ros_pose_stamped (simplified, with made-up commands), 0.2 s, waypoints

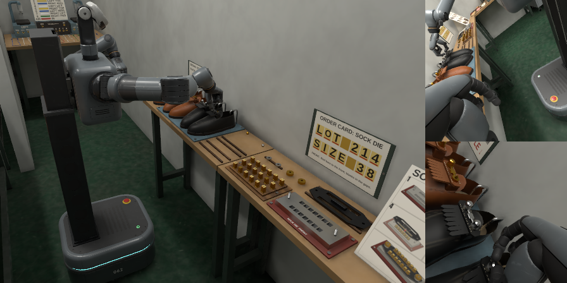R 572 -139 874, 12 -8 -99, 79 61 4, 0, tips 16 33 107, 25 55 109, 6 45 64, -14 43 56. L 248 441 876, 2 0 -100, -21 98 -1, 45, tips 17 -4 124, 27 -88 125, 6 -44 75, -13 -40 66. Base. Camera -139 -1425 1485, 42 77 -48, 88 -47 3
right_pose: {position: {x: 0.5716, y: -0.1387, z: 0.8743}, orientation: {x: 0.441, y: 0.895, z: -0.011, w: 0.071}}
right_gripper: {position: 0.0001}
right_thumb: {thumb_x: 0.0165, thumb_y: 0.0332, thumb_z: 0.1072}
right_index: {index_x: 0.0246, index_y: 0.0547, index_z: 0.1094}
right_middle: {middle_x: 0.0056, middle_y: 0.0449, middle_z: 0.0637}
right_ring: {ring_x: -0.0136, ring_y: 0.0429, ring_z: 0.0564}
left_pose: {position: {x: 0.2485, y: 0.4408, z: 0.8760}, orientation: {x: -0.104, y: 0.995, z: -0.002, w: 0.010}}
left_gripper: {position: 0.0449}
left_thumb: {thumb_x: 0.0169, thumb_y: -0.0043, thumb_z: 0.1237}
left_index: {index_x: 0.0273, index_y: -0.0878, index_z: 0.1250}
left_middle: {middle_x: 0.0056, middle_y: -0.0436, middle_z: 0.0746}
left_ring: {ring_x: -0.0131, ring_y: -0.0400, ring_z: 0.0665}
base: {forward: 0.0000, left: 0.0000, turn_left: 0.000}

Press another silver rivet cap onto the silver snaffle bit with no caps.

right_pose: {position: {x: 0.5720, y: -0.1397, z: 0.8640}, orientation: {x: 0.439, y: 0.896, z: -0.013, w: 0.068}}
right_gripper: {position: 0.0000}
right_thumb: {thumb_x: 0.0187, thumb_y: 0.0453, thumb_z: 0.1017}
right_index: {index_x: 0.0236, index_y: 0.0427, index_z: 0.1016}
right_middle: {middle_x: 0.0056, middle_y: 0.0450, middle_z: 0.0643}
right_ring: {ring_x: -0.0134, ring_y: 0.0430, ring_z: 0.0569}
left_pose: {position: {x: 0.2497, y: 0.4407, z: 0.8757}, orientation: {x: -0.103, y: 0.995, z: -0.004, w: 0.010}}
left_gripper: {position: 0.0447}
left_thumb: {thumb_x: 0.0171, thumb_y: -0.0044, thumb_z: 0.1237}
left_index: {index_x: 0.0271, index_y: -0.0876, index_z: 0.1250}
left_middle: {middle_x: 0.0056, middle_y: -0.0439, middle_z: 0.0744}
left_ring: {ring_x: -0.0131, ring_y: -0.0399, ring_z: 0.0667}
base: {forward: 0.0000, left: 0.0000, turn_left: 0.001}
